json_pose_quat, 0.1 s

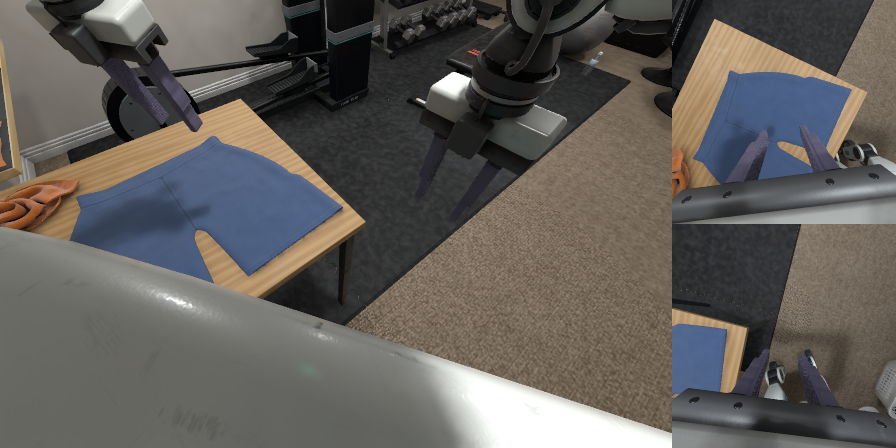R 419 -64 1018, 0 0 -100, -47 -88 0, 53. L 422 396 1068, 17 0 -98, 0 -100 0, 58. Base. Head 17 57. Camera 136 21 1330, 52 16 -84, 30 -96 0
{"right": {"position": [0.419, -0.064, 1.018], "rotation": [0.000, -0.970, 0.243, 0.001], "gripper": 0.053}, "left": {"position": [0.422, 0.396, 1.068], "rotation": [0.000, -0.996, 0.000, -0.088], "gripper": 0.058}, "base": [0.000, 0.000, 0.000], "head": [0.300, 1.001]}

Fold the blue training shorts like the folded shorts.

{"right": {"position": [0.418, -0.063, 1.018], "rotation": [0.000, -0.971, 0.238, 0.001]}, "left": {"rotation": [0.001, -0.996, 0.000, -0.087]}, "base": [0.011, 0.001, 0.112], "head": [0.299, 1.001]}
